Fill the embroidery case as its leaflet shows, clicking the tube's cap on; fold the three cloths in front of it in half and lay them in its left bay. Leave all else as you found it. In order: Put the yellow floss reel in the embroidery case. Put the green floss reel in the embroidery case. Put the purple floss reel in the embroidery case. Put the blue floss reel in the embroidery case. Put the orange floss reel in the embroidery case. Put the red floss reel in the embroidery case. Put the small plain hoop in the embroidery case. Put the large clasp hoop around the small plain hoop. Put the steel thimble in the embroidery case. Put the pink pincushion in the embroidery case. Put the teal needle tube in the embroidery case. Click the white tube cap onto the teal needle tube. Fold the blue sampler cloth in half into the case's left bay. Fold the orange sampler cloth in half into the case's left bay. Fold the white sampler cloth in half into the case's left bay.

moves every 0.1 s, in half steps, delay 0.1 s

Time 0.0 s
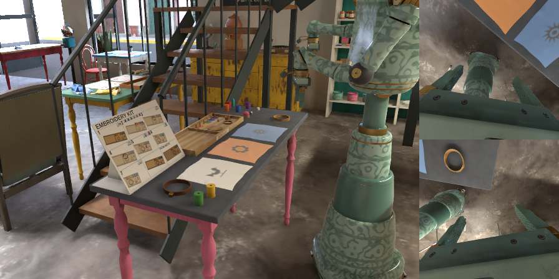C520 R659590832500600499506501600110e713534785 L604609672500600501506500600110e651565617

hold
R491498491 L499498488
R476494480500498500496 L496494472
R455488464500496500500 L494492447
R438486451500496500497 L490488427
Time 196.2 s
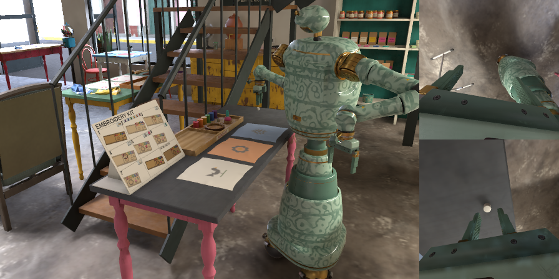C520 R582659855500600500548500588037e635619809 L634657597499600500452499587110e703581593

hold
hold
hold
R498504500
R498510500
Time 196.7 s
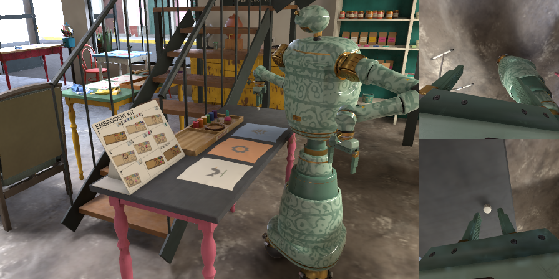C520 R582660855500600500548500588037e635619808 L634657597499600500452500587110e703581593

R498518498
R498522498500498500497
R498524498
R498524498500500500500
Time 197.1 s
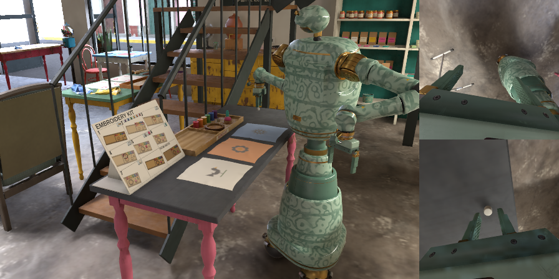C520 R582663855500600500547500588034e633621807 L633657597499600500452500587110e703581593

R500520500
R498514500e491512489
hold
R500502500
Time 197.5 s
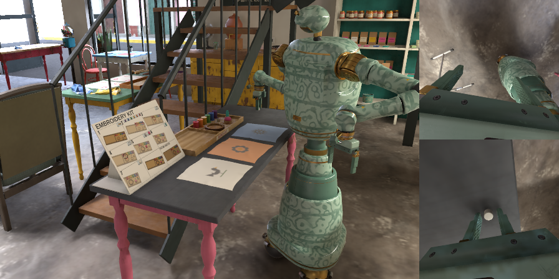C520 R581667855500600500547500588034e632624805 L634657597499600500452499587110e703581593

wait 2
R500500500
hold
R500500500500500500497
hold
R500500500500500500497
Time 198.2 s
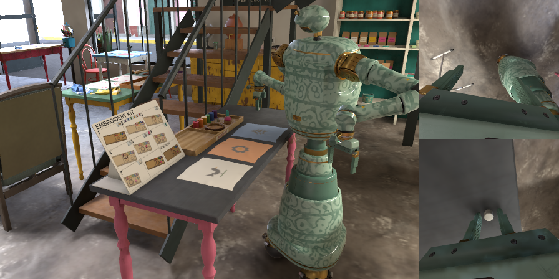C520 R581668855500600500547500588031e631624804 L633657597499600500452500587110e703581593

hold
R500500500500500500497
hold
R500500500500500500497
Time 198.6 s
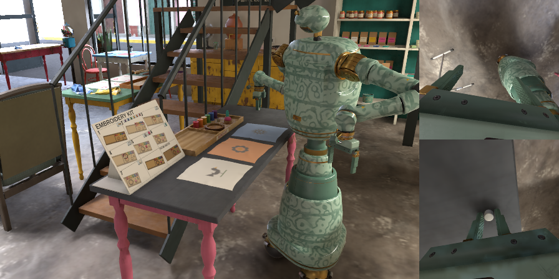C520 R581668855500600500547500588025e631624804 L633657597499600500452500587110e703581593

hold
R500498500500500500497
hold
R500500500500500500497
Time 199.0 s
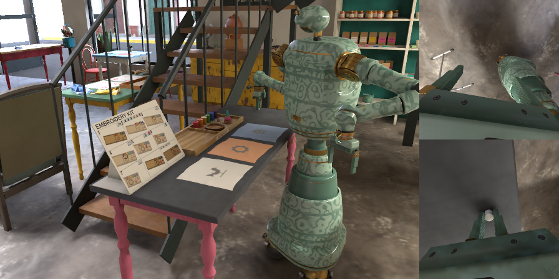C520 R581668854500600500547500588019e631624804 L633657597499600500452500587110e703581593

hold
R500500500500500500497
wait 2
R500482500
R500462500
